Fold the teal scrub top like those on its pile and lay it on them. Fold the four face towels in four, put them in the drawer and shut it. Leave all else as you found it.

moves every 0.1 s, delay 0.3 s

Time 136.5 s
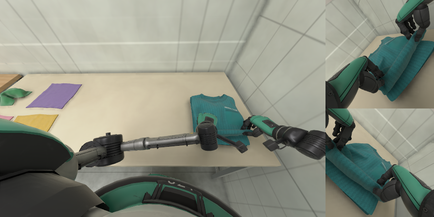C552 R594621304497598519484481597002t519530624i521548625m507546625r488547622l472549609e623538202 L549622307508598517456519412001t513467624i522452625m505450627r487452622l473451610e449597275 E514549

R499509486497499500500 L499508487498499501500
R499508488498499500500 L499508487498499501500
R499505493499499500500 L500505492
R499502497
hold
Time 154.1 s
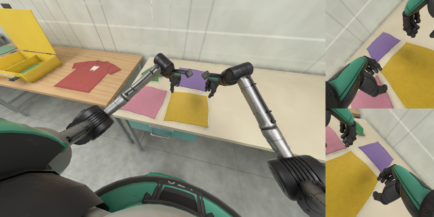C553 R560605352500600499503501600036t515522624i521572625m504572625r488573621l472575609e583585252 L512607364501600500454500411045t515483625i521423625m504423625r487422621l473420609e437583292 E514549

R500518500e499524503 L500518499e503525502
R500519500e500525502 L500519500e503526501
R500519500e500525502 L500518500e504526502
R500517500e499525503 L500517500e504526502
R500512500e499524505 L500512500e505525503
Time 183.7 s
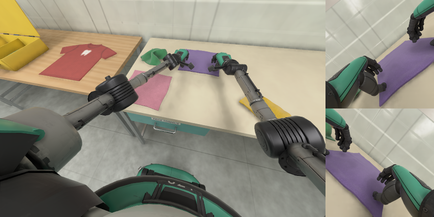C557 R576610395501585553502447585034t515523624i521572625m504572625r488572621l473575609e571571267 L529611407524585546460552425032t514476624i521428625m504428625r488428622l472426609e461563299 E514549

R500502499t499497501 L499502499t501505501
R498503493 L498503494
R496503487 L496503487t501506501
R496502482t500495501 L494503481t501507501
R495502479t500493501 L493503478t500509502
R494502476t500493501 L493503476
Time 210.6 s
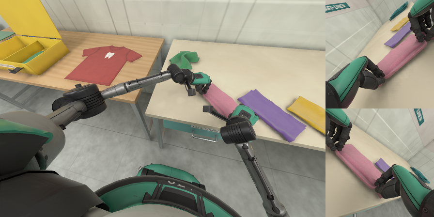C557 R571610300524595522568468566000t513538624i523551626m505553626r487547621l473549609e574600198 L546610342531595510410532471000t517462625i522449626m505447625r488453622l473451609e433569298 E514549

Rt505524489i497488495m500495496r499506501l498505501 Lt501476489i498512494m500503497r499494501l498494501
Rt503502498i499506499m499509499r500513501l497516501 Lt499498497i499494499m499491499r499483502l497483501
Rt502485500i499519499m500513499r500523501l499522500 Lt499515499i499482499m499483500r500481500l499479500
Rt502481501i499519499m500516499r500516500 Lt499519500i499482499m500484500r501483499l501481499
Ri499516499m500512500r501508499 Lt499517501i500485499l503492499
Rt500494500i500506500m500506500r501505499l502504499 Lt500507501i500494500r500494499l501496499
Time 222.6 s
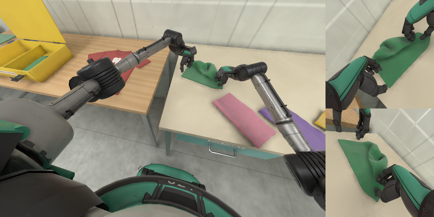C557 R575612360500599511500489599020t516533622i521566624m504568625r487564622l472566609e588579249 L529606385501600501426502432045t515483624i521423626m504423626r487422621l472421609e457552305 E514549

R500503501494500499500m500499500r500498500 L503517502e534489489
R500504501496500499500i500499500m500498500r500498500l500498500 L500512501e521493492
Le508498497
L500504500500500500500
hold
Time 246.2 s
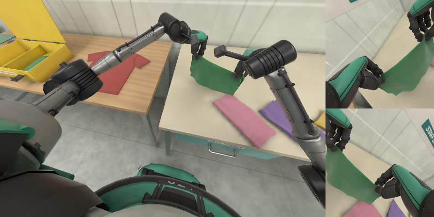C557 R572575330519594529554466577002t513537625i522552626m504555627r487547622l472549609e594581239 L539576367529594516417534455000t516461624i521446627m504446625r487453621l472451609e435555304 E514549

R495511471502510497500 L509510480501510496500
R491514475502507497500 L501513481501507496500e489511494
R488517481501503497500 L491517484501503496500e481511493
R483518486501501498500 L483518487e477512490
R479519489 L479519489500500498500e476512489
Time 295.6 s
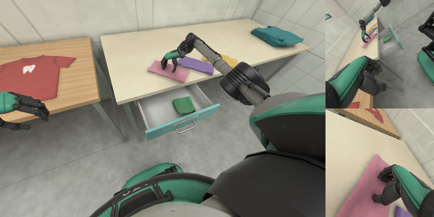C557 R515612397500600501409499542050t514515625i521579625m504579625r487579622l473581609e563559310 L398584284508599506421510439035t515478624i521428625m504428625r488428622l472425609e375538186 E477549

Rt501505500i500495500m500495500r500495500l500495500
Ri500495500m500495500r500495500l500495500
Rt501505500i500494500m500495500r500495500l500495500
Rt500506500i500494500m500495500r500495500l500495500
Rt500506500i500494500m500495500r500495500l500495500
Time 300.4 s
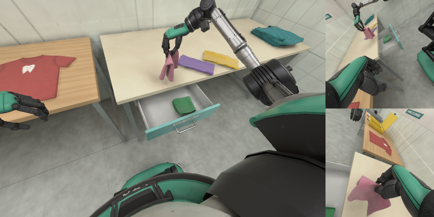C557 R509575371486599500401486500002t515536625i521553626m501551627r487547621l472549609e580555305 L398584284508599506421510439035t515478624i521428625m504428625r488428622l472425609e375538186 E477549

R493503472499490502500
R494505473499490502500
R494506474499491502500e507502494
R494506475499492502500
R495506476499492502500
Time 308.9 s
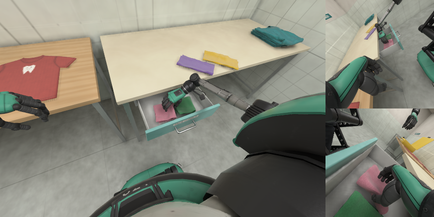C557 R518641339480598491412478457052t515513624i521581625m504579625r487579622l472581610e586576289 L398584284508599506421510439035t515478624i521428625m504428625r488428622l472425609e375538186 E477549

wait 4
R500498500500500499500
R499496500501500498500
R499492499502500497500
R499488499502500496500
R500484499502500496500 L497499498
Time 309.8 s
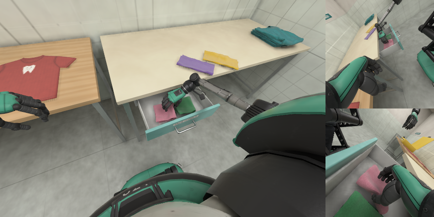C557 R518640339482598491412480457051t515514624i521580625m504580625r487579621l472582609e586576289 L398584284508599506421510439035t515478624i521428625m504428625r488428622l472425609e375538186 E477549

R499480500502500496500 L492499496500499500500
R498475499502501495500e510486504 L488499494500498500500
R497467498502503494500 L486498493500498500500
R496462499502505495500 L485498493500498500500
R495460500502506496500 L483498492500498500500
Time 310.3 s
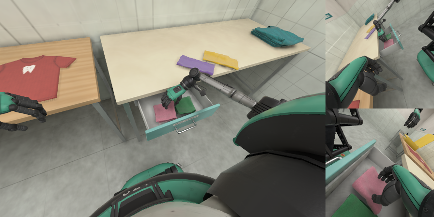C557 R518629339491600496410490458051t515514624i521580625m504580625r487579621l472582609e590570289 L394584282508599506422510438035t515478624i521428625m504428625r488428622l472425609e376536184 E477549

R494461504501508497500 L482498491500497500500
R492461509500510498500 L481498491500497500500
R490465513500512498500 L480498491500497500500
R488473516500513499500 L479498490500497500500
R485480519500514499500 L479497490500497500500
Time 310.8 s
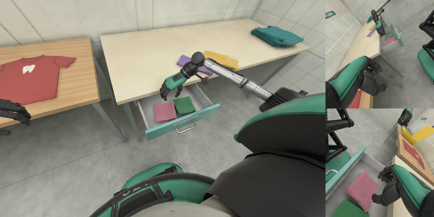C557 R514608341497600499404497472051t515514624i521580625m504580625r487579621l472582609e595563291 L385583277508599507426510434035t515478624i521428625m504428625r488428622l472425609e376532180 E477549

R484485523500515499500 L479497490500497500500
R482488527501515499500 L478498489
R480490529501515499500 L478498489500497500500
R479492530500515499500 L478498490500497500500
R480494530500514499500 L479497490500497501500
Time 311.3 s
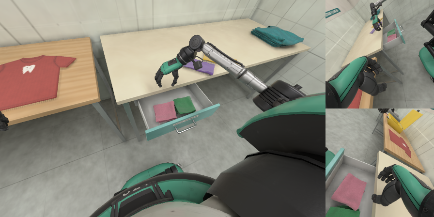C557 R507599352499600500400499496051t515514624i521580625m504580625r487579621l472582609e588562297 L374582272508599507429511431035t515478624i521428625m504428625r488428622l472425609e378528176 E477549

R481496530501513500500 L479497490499497501500
R482499528501512500500 L480497491500497500500
R483502526501511500500e479496511 L481498491500498500500
R484504526501510500500 L482498491500498500500
R485505525501509500500 L483498492500497500500
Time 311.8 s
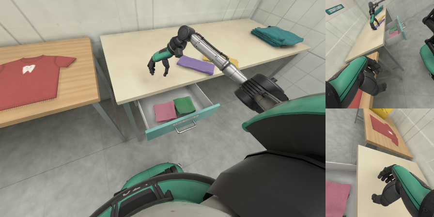C557 R496596370500600499403500524051t515514624i521580625m504580625r487579621l472582609e574563305 L361580266507599508433511426035t515478624i521428625m504428625r488428622l472425609e378526175 E477549

R486506523501507500500 L484498492
R487507521501506500500 L485498493500498500500
R488507520501506500500 L487498494500498500500
R492506515501505499500 L491499495
R496503507 L496499498
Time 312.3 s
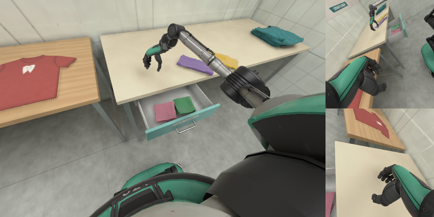C557 R488599382500600499408500538051t515514624i521580625m504580625r487579621l472582609e562561309 L352580262507599508436511424035t515478624i521428625m504428625r488428622l472425609e379526175 E477549

L499499499
hold
hold
hold
hold
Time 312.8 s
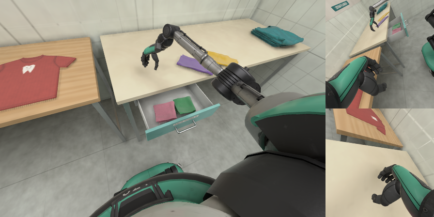C557 R486600385500600500409500541051t515514624i521580625m504580625r487579621l472582609e557560311 L351579261507599508437511423035t515478624i521428625m504428625r488428622l472425609e378526175 E477549

B500495500
B500486500
B500476500
R505501501500500501500 B500467500
B500458500
R502500501 B500451500
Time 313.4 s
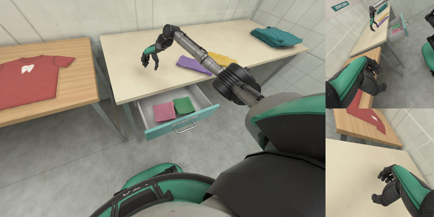C556 R487600385501600500409501541051t515514624i521580625m504580625r487579621l472582609e560560312 L351580261507599508437511423035t515478624i521428625m504428625r488428622l472425609e381526176 E477549

B500445500
B500440500
B500437500
B500436499
B500437499
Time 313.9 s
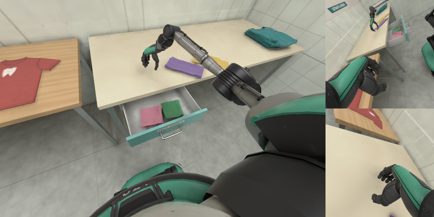C557 R486600385500600500409500541051t515514624i521580625m504580625r487579621l472582609e561560312 L351580261507599508437511423035t515478624i521428625m504428625r488428622l472425609e382526176 E477549

B500439500
B500442500
B500447500
B500454500
B500462500
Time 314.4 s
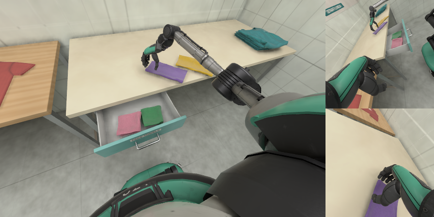C557 R486601385500600500409500541051t515514624i521580625m504580625r487579621l472582609e560560311 L351579261507599508437510423035t515478624i521428625m504428625r488428622l472425609e381526176 E477549

B500470500
B500480500
B500490500
hold
hold
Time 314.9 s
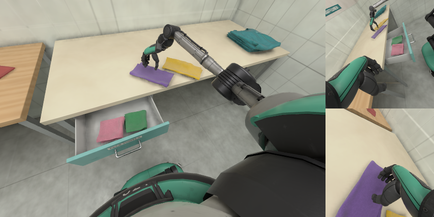C557 R486601385500600500409500541051t515514624i521580625m504580625r487579621l472582609e557560310 L350579261506599508437510423035t515478624i521428625m504428625r488428622l472425609e378526175 E477549

hold
hold
hold
hold
hold
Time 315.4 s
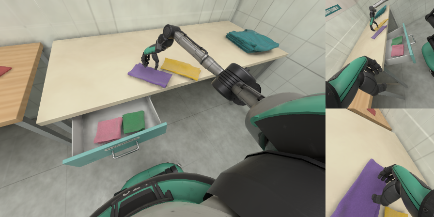C557 R486601385500600500409500541051t515514624i521580625m504580625r487579621l472582609e557560310 L351579261507599508437510423035t515478624i521428625m504428625r488428622l472425609e379526175 E477549

R499505499
R499510499
R498514498
R498516498500501500500
R497517497
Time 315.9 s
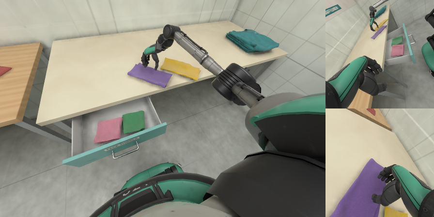C557 R486602385500600500409500541051t515514624i521580625m504580625r487579621l472582609e557561310 L351579261507599508437510423035t515478624i521428625m504428625r488428622l472425609e379526175 E477549

R497516498
R498515498
R498512498
R499506499500501500500
R500504499
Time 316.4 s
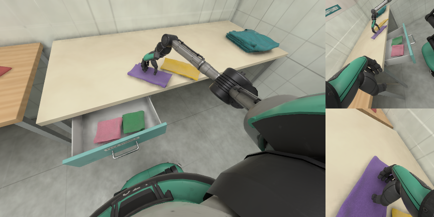C557 R485611384500600500409500542051t515514624i521580625m504580625r487579621l472582609e556564309 L351579261507599508437510423035t515478624i521428625m504428625r488428622l472425609e379526175 E477549

Rm500500501
hold
Rt501503501i500498501m500498501r500497500l500498500
Rt501505500i500495500m500495500r500495500l500496500
Ri500495500m500495500
Rt500505500i500495500m500495500r500495500l500496500
Rt500505500i500495500m500495500r500495500l500496500
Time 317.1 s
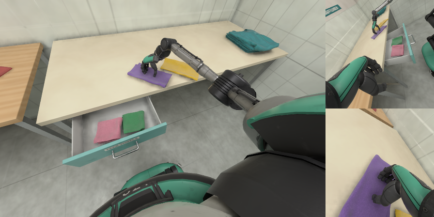C557 R484612384500600500410500543049t514514625i521578626m504578625r487578621l473581609e556565309 L351579261507599508437510423035t515478624i521428625m504428625r488428622l472425609e378526175 E477549

Ri500495500m500495500r500495500l500496500
Rt500505500i500495500m500495500r500495500l500496500
Rt500505500i500495500m500495500r500495500l500496500
Rt500505500i500495500m500495500r500495500l500495500
Rt501506500i500495500m500495500r500495500l500495500
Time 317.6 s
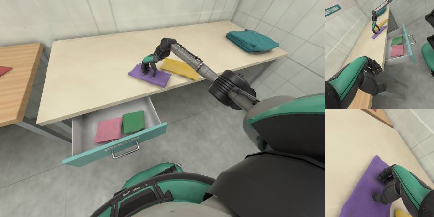C557 R484612384500600500410500543037t515519624i521571625m504570625r487570621l473574609e556565309 L351579261507599508437511423035t515478624i521428625m504428625r488428622l472425609e378526175 E477549

Rt501506500i500495500m500495500r500495500l500495500
Rt500506500i500495500m500496500r500495500l500495500
Rt500506500i500495500m500496500r500495500l500494500
Rt500507500i500494500m500496501r500495500l500494500
Rt500507500i500494500m500496501r500495500l500494500
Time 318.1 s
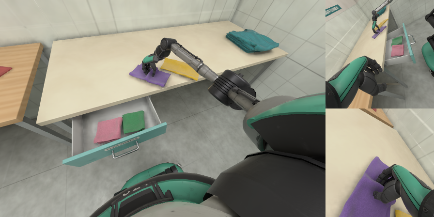C557 R484612384500600500410500543024t515525625i521564625m504563625r487562622l473567609e556565309 L351579261507599508437511423035t515478624i521428625m504428625r488428622l472425609e378526175 E477549

Rt500508499i500494500m500495500r500495500l500494500
Rt500509499i500493499m500494499r500495500l500494500
Rt501504499i500492499m500494499r500494500l500494500
Ri500494499m500494500r500494500l500494500
Ri500498499m500494500l500495500
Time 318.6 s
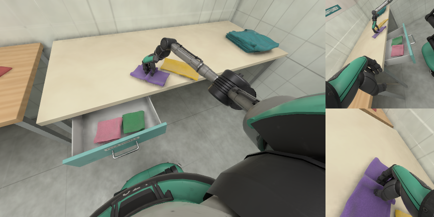C557 R484612384500600500410500543012t514530625i521557626m504557626r487554622l472557610e556565309 L351579261507599508437511423035t515478624i521428625m504428625r488428622l472425609e378526175 E477549

Rm500494499
Rt501511497i500494498m500497498
Rt502524492i499487495m501495496
Rt504536485i498481492m501491495
Rt504539483i498480491m501490495
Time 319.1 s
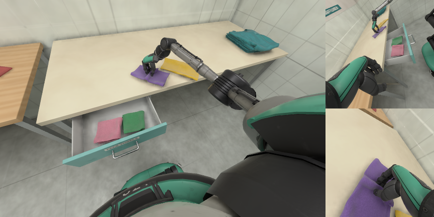C557 R484612384500600500409500543009t515529625i521554626m504552626r487548622l472549610e556565309 L351579261507599508437511423035t515478624i521428625m504428625r488428622l472425609e379526175 E477549

hold
Ri497480491m501489495
Rt504538482i498479490m501488494
Ri498478490
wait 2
Rm500488494
R501500500t504539482
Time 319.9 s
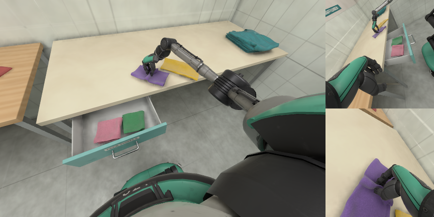C557 R484612384500600500410500543005t515532625i521551626m505552626r487548622l472549610e556565309 L351579261507599508437511423035t515478624i521428625m504428625r488428622l472425609e378526175 E477549

R502489500
R501478500
R500471501
R500470500
R500469499501500501500
R501469500
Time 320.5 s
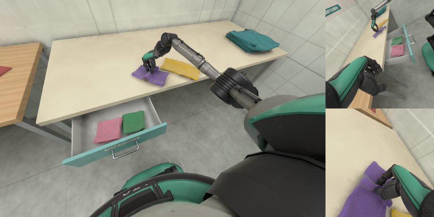C557 R484603384500600500410500543005t516532625i521552626m507552626r487547622l472549610e557562309 L351579261507599508437510423035t515478624i521428625m504428625r488428622l472425609e378526175 E477549

R501470500m498487494
R499469499500498501500
R498469495501496503500i498478490
R497470489501493504500t504540481e507492502
R495473482501489505500i498477489
